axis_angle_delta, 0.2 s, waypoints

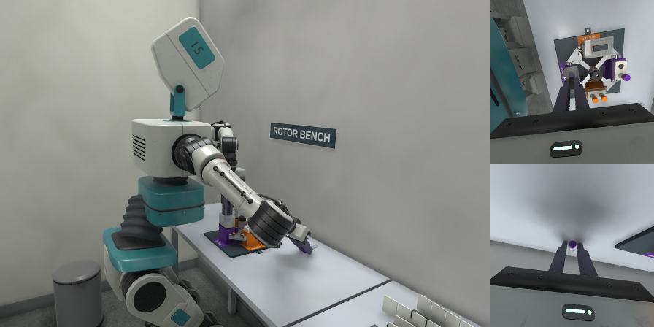R 471 -264 712, 69 15 -71, -21 98 0, 25. L 247 -56 828, 0 0 -100, 100 1 0, 11. Base. Camera -306 -1068 1232, 52 84 -18, 85 -52 3

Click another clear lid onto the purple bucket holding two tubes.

right position: 0.0 0.0 0.1
left position: 0.0 0.0 0.6; rotation: -0.97 -0.24 0.10 0.1; gripper: 0.7
base: 0.0 0.0 0.0
